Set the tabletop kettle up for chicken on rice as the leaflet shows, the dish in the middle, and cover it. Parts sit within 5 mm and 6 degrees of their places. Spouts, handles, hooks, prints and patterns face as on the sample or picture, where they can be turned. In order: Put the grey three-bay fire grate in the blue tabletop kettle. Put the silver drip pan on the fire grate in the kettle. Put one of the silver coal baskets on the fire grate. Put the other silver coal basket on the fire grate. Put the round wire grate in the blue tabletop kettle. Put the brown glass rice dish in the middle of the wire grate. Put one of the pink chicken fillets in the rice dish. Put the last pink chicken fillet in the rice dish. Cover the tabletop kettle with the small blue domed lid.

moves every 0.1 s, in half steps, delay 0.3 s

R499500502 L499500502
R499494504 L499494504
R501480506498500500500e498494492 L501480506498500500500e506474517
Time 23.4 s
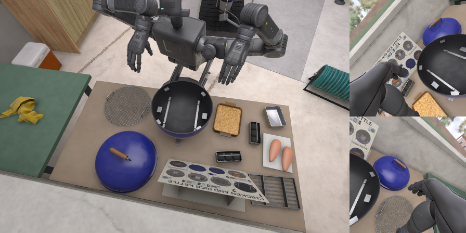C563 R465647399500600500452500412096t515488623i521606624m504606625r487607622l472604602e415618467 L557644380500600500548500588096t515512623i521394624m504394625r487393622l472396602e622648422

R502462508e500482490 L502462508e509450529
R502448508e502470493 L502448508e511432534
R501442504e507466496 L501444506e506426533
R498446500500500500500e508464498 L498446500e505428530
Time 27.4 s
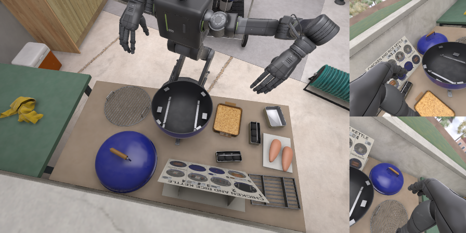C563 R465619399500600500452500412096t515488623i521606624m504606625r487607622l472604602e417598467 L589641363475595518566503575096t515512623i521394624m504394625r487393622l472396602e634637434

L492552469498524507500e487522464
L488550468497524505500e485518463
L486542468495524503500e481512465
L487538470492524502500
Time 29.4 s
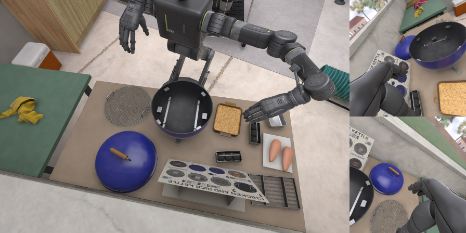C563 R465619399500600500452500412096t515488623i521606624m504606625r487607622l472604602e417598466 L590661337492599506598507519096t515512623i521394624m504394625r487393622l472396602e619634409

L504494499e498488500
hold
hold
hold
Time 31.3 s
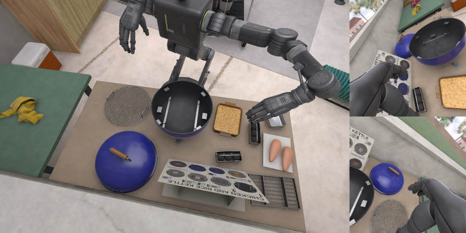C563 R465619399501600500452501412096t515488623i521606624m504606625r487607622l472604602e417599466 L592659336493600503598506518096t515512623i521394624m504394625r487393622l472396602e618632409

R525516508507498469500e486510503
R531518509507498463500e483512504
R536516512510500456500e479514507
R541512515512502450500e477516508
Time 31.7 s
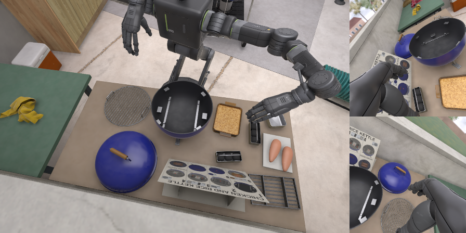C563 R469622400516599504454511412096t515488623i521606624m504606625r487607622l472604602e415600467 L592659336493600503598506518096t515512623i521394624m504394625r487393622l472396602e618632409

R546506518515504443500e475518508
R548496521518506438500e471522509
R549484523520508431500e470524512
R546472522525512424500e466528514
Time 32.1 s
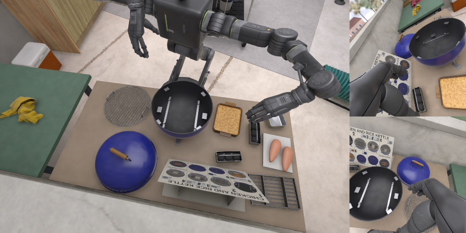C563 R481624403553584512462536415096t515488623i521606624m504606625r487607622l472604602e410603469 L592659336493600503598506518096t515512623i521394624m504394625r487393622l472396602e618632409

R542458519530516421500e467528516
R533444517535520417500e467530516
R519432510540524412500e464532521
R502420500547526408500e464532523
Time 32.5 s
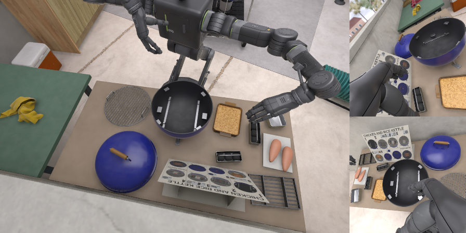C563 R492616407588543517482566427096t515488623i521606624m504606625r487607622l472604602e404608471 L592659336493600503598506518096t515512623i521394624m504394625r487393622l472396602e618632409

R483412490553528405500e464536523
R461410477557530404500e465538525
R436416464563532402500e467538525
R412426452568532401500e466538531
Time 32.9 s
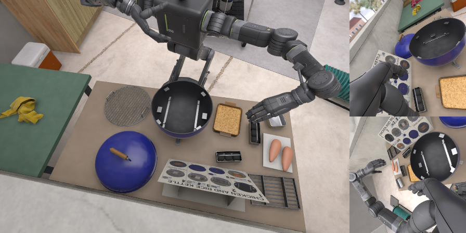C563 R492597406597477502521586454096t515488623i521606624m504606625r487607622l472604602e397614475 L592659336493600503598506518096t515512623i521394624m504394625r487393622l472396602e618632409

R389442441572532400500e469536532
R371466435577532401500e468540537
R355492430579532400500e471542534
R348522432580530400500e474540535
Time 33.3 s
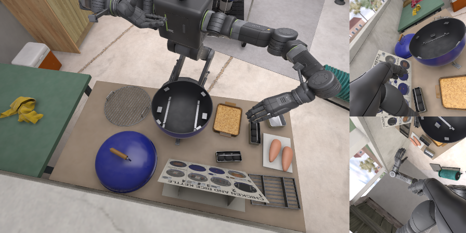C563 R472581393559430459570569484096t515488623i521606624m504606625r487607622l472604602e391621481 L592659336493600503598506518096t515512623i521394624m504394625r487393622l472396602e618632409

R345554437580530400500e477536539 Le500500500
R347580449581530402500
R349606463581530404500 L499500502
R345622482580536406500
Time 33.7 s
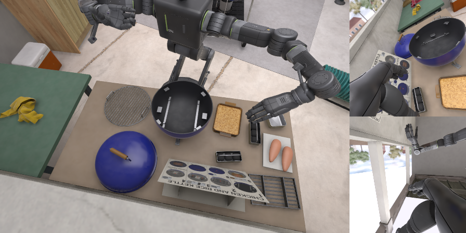C563 R444585379506442419597522491096t515488623i521606624m504606625r487607622l472604602e385628488 L591659336493600503598506518096t515512623i521394624m504394625r487393622l472396602e618632409

R343632508579542411500
R346632534575548418500
R356622558568550426500
R371616577561550431500
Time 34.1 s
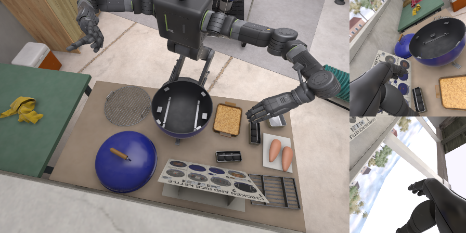C563 R411611374464505407589470464096t515488623i521606624m504606625r487607622l472604602e381633499 L591659336493600503598506518096t515512623i521394624m504394625r487393622l472396602e618632409

R389606593557548437500e495500565 Le500500500
R411596600552544442500e499496562
R431586603546542445500e501496555
R449580603543538448500e502500551
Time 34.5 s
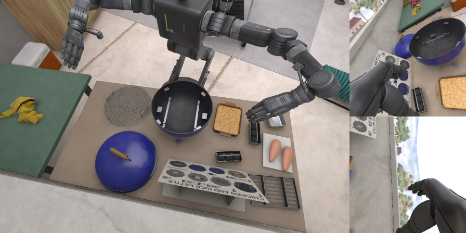C563 R384638389454563437550460423096t515488623i521606624m504606625r487607622l472604602e379634512 L591659336493600503598506518096t515512623i521394624m504394625r487393622l472396602e618632409

R466570597538534452500e503502547
R479558592535530456500
R488550583532526461500
R493540572527522467500
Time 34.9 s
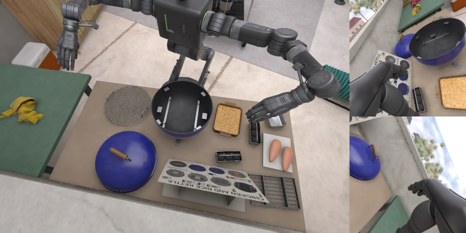C563 R373657413474593475510477403096t515488623i521606624m504606625r487607622l472604602e379634523 L591659336493600503598506518096t515512623i521394624m504394625r487393622l472396602e618632409

R498532560522518472500
R501524547517514477500
R503518536512510483500e504498516
R502510524510506489500
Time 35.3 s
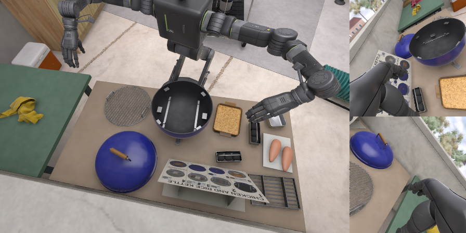C563 R373665428493600495493494400096t515488623i521606624m504606625r487607622l472604602e380636530 L591659337493600503598506518096t515512623i521394624m504394625r487393622l472396602e618632409

R501504512505502495500
hold
hold
hold
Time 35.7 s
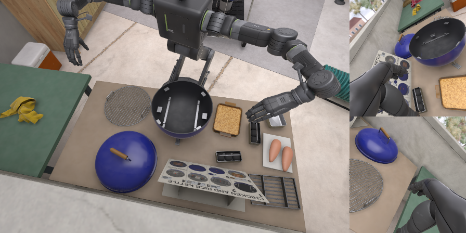C563 R373666433500600500489500401096t515488623i521606624m504606625r487607622l472604602e380636532 L591659337493600503598506518096t515512623i521394624m504394625r487393622l472396602e618632409

B500502499
B499507497
B499515493
B498524490
L504502499500500500500 B497533486
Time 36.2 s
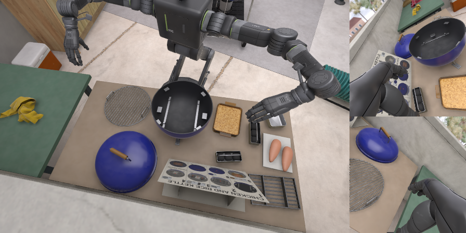C563 R374667433500600500488500401096t515488623i521606624m504606625r487607622l472604602e382636532 L591659336494600503598506518096t515512623i521394624m504394625r487393622l472396602e619632408

B497540483
L504502499 B497546480
B496552478
B496557476
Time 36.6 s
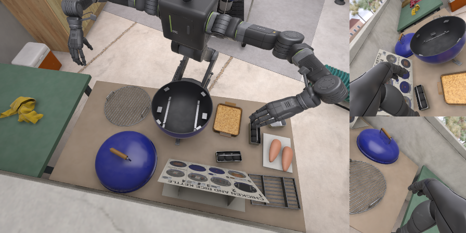C563 R382667433500600500485500401096t515488623i521606624m504606625r487607622l472604602e395636532 L596659329494600503599506514096t515512623i521394624m504394625r487393622l472396602e628632399

B496560474
B496562473
B495564472
B495563473
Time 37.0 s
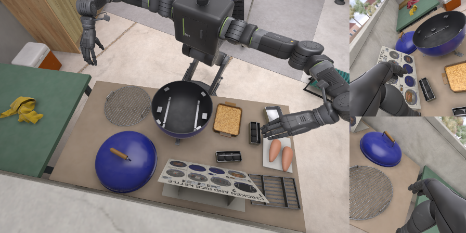C563 R399667432500600500478500402096t515488623i521606624m504606625r487607622l472604602e420636530 L606659313494600504600506508096t515512623i521394624m504394625r487393622l472396602e642632380

B496562473
B496559475
B496556476
R499502502 B496551478
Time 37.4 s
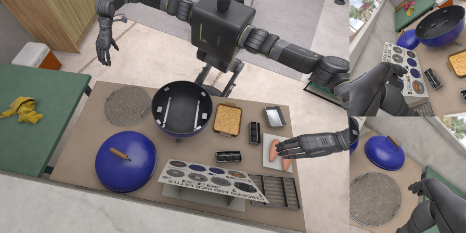C563 R422666429500600500469500405096t515488623i521606624m504606625r487607622l472604602e449636525 L617659292494600504600506498096t515512623i521394624m504394625r487393622l472396602e657632357

B497546480
B497539483
B497532486
B498524490
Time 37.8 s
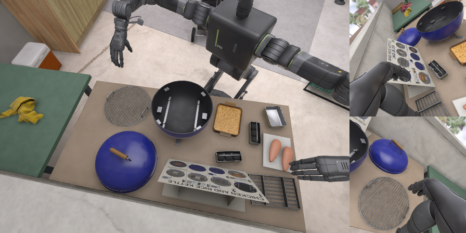C563 R437666426500600500463500407096t515488623i521606624m504606625r487607622l472604602e472636520 L622659277495600505600506492096t515512623i521394624m504394625r487393622l472396602e668632338

B499516493
hold
hold
hold
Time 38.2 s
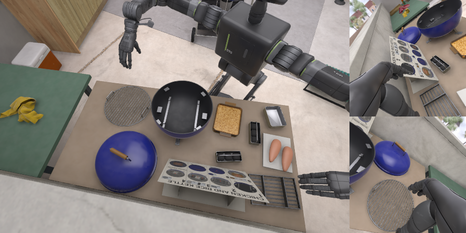C563 R447666424500600500460500409096t515488623i521606624m504606625r487607622l472604602e483636517 L626659267495600505599506488096t515512623i521394624m504394625r487393622l472396602e673632328

hold
hold
hold
Lt500502499i500497498m500499499
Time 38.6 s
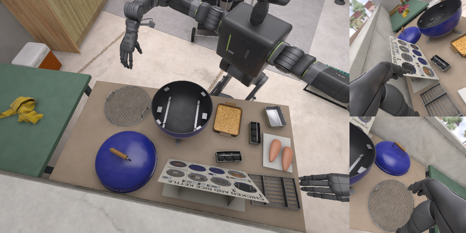C563 R446667424500600500459500409096t515488623i521606624m504606625r487607622l472604602e483636517 L625659267495600505599506488096t515512623i521394624m504394625r487393622l472396602e673632328

Lt500509496i500489495m500493497r500497498l500499499
Lt500517490i500481488m500485491r500489494l499493495
Lt499519487i500480486m500483489r500485491l499489492
Lt500515488i500487489m500484487r500484489l498482484
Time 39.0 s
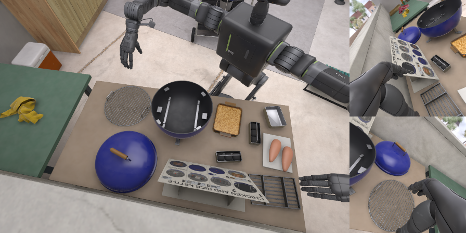C563 R446667424500600500460500409096t515488623i521606624m504606625r487607622l472604602e483636517 L625659267495600505599506488096t515514622i521394624m504393625r487393621l472396602e673632328

Lt499508492i500492492m500489491
Lr500494494
Lr500494495
Lt501499501i500502502m500502502r500502502l500501502
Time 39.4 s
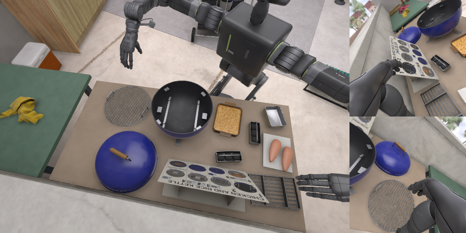C563 R446667424500600500460500409096t515488623i521606624m504606625r487607622l472604602e483636517 L625659267495600505599506488096t515534609i521373610m504374612r487376611l471383592e673632328

L499516502t501494506i500508507m500508507r500508507l501506505
L497536503t501489510i500512510m500513510r500511509l501505505
L498568500t500490508i500507505m500506504r500504503l501500500
L500592500t500493504i500504502m500502500r500503502l500500501
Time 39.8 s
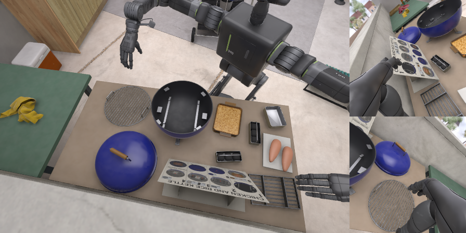C563 R446667424500600500460500409096t515488623i521606624m504606625r487607622l472604602e483636517 L625659267495600505599506488096t515535607i521372608m504371610r487373608l471381590e673633328

L500608500t500503498i500503502m500503502r500502501l500502501
L500614500t500502499
L500618500t500500499
L498618500t500497502
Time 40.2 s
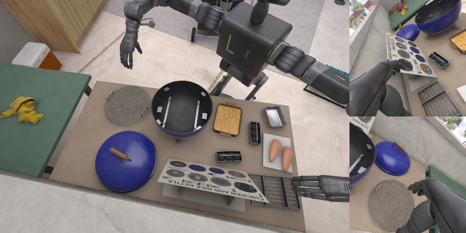C563 R446667424500600500460500409096t515488623i521606624m504606625r487607622l472604602e483636517 L625674267495600505599505488096t515524616i521381616m504379616r487381614l472384594e676639329

L498618500t500494503i500503502m500502501
Re498500500 L500616500t500487505i500508503m500504501e487528491
L500612500t500499501i500499500m500499500l500501501e481530488
L500606498t500503499i500497498e476532485
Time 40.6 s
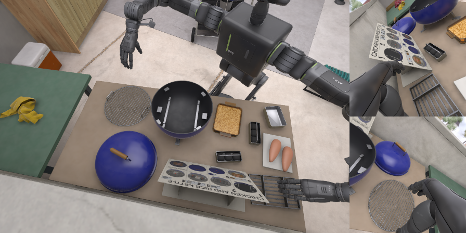C563 R446667424500600500460500409096t515488623i521606624m504606625r487607622l472604602e483636517 L625701267495600505599506488096t515524617i521384618m504383619r487382615l472386594e676644329

L500586500
L500566500
L500534500
hold
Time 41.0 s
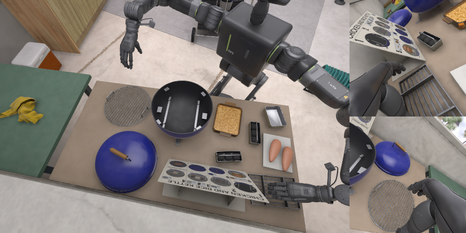C563 R446667424500600500460500409096t515488623i521606624m504606625r487607622l472604602e483636517 L624722267495600505599506488096t515522618i521384618m504383619r487382615l472387595e672650326

hold
hold
hold
L498516500500502498500
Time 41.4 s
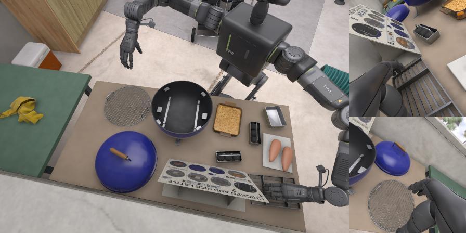C563 R446667424500600500460500409096t515488623i521606624m504606625r487607622l472604602e483636517 L625726266495600505599506488096t515523617i521384618m504383619r487382615l472387595e671651325

L498532500
L498542500e486526495
L500540500498500500500e491526496
L500534502e493522498
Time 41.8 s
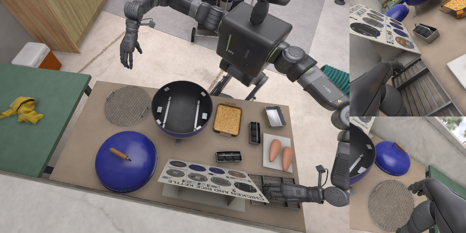C563 R446667424500600500460500409096t515488623i521606624m504606625r487607622l472604602e483636517 L624729266496600505599505487096t515523617i521384618m504383619r487382615l472387595e669652324

L498524500e493516498
L500514500
hold
hold
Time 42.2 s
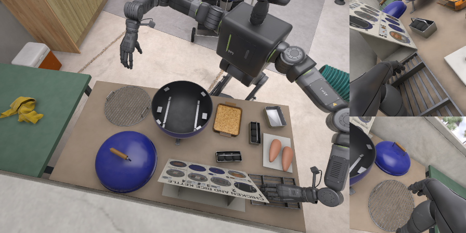C563 R446667424500600500460500409096t515488623i521606624m504606625r487607622l472604602e483636517 L624736266495600504599505487096t515523617i521384618m504383619r487382615l472387595e667657324

hold
Lt491498501i501505504m500510504r500511505
Lt492488505i501513505m500513503r500513505
Lt494487505i501513505m500514503r500513504
Lt500486505i500513504m500513502r500511503
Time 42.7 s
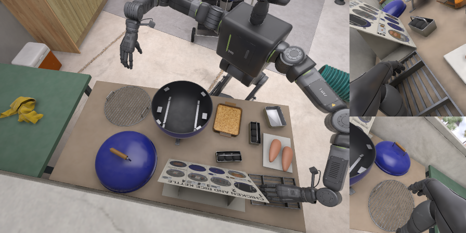C563 R446667424500600500460500409096t515488623i521606624m504606625r487607622l472604602e483636517 L624737266495600504599505487096t510522618i521386620m504388621r487388618l472387595e667657324

Lt501488503i500514503m500513501r500508502
Lm499514501r500513502
Li500511502m499514501r500514502
Lt500486503i500508502m499514500r500514501
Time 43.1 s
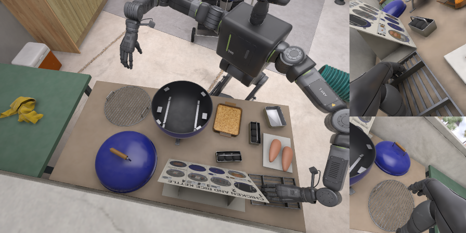C563 R446667424500600500459500409096t515488623i521606624m504606625r487607622l472604602e483636517 L624737266495600504599505487096t508515621i522396623m504397623r487397621l472387595e667657324

Lr500514501
Lt498486503i500507501r501514501
hold
hold
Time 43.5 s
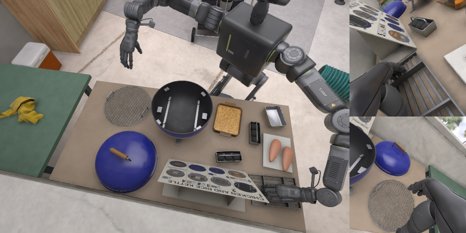C563 R446667424500600500460500409096t515488623i521606624m504606625r487607622l472604602e483636517 L624737266495600504599506486096t509516621i522398623m503400623r487401621l472387595e667657324

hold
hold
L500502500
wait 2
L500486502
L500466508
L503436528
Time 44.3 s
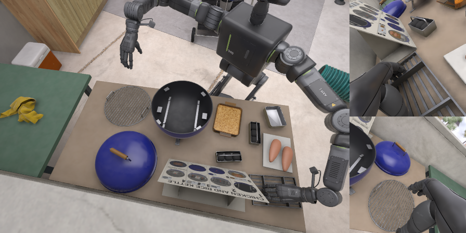C563 R446667424500600500460500409096t515488623i521606624m504606625r487607622l472604602e483636517 L624737266495600504599505487096t510516621i522398623m503400623r487401621l472387595e667657324

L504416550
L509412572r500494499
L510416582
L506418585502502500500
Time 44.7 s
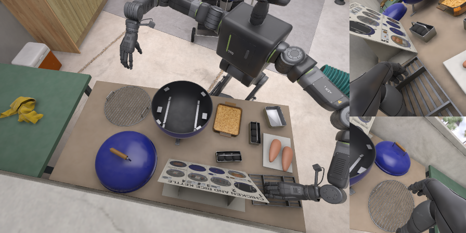C563 R446667424500600500460500409096t515488623i521606624m504606625r487607622l472604602e483636517 L625724273495600504599505487080t507503624i522405624m503412623r488413622l472387595e677652329

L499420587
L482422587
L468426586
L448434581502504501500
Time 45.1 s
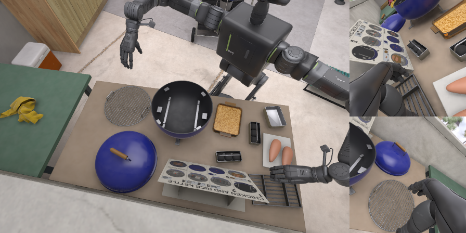C563 R447667424500600500460500409096t515488623i521606624m504606625r487607622l472604602e483636517 L626707290496600504599505486078t507502624i522405624m503412623r487402621l472387595e693647342

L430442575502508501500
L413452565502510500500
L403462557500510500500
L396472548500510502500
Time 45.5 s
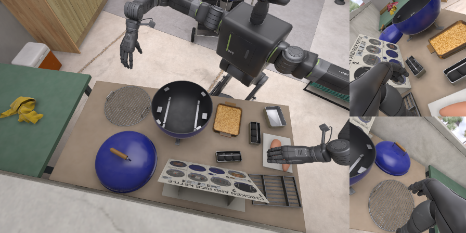C563 R447667424500600500460500409096t515488623i521606624m504606625r487607622l472604602e483636517 L616695304496600504599505484078t507502624i522405624m503412623r487402621l472387595e697646348

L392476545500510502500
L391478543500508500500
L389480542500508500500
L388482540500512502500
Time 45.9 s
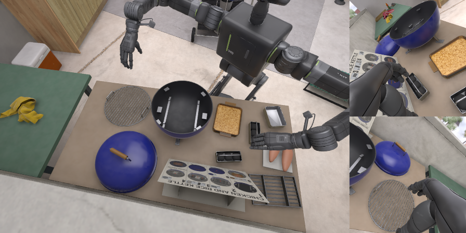C563 R446667424500600500460500409096t515488623i521606624m504606625r487607622l472604602e483636517 L593688316496600504597505476078t507502624i522405624m503412623r487402621l472387595e689647339

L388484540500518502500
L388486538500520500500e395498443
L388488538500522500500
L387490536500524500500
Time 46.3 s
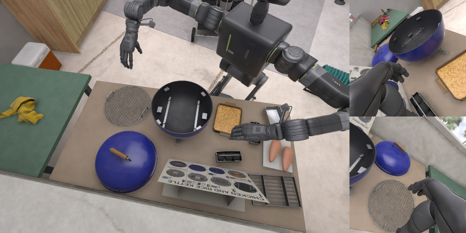C563 R446667424500600500460500409096t515488623i521606624m504606625r487607622l472604602e483636517 L573685323496600505595505469078t507502624i522405624m503412623r487402621l472387595e672648326

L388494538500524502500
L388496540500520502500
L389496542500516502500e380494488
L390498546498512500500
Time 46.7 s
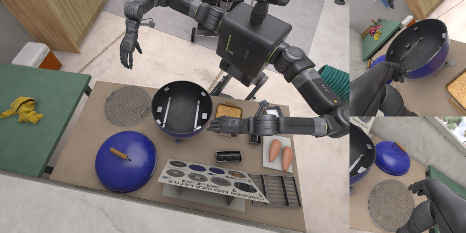C563 R446667424500600500460500409096t515488623i521606624m504606625r487607622l472604602e483636517 L547683332498600506588505452078t507502624i522405624m503412623r487402621l472387595e648648317

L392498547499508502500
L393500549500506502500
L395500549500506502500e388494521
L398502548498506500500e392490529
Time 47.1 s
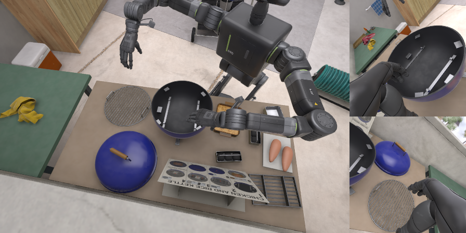C563 R446667424500600500460500409096t515488623i521606624m504606625r487607622l472604602e483636517 L528682339498600506584505446078t507502624i522405624m503412623r487402621l472387595e623647316

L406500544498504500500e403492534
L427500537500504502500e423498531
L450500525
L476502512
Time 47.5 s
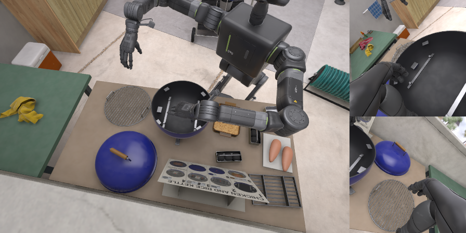C563 R446667424500600500460500409096t515488623i521606624m504606625r487607622l472604602e483636517 L506682349499600506582504442078t507502624i522405624m503412623r487402621l472387595e601645321

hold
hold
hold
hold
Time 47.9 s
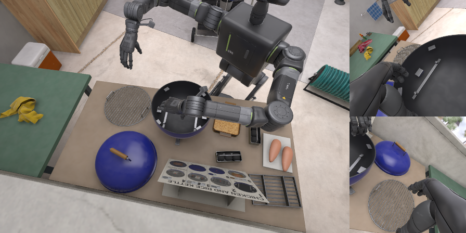C563 R446667424500600500460500409096t515488623i521606624m504606625r487607622l472604602e483636517 L499683352498600507581505441078t507502624i522405624m503412623r487402621l472387595e594646324

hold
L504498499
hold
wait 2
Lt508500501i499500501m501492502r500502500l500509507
